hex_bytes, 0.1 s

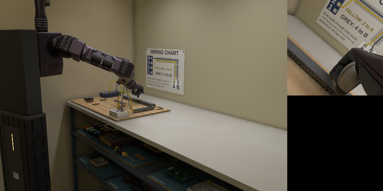R -39 382 1865, 13 95 29, 68 -30 67, 0, tips 18 37 67, 14 40 104, 5 37 62, -8 34 56, -19 33 50. Base. Camera 1287, 0 20 98, 100 0 0

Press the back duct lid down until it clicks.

8017F58167F27FE7F3FFF800800800800800800800800800800800800800800800800800800
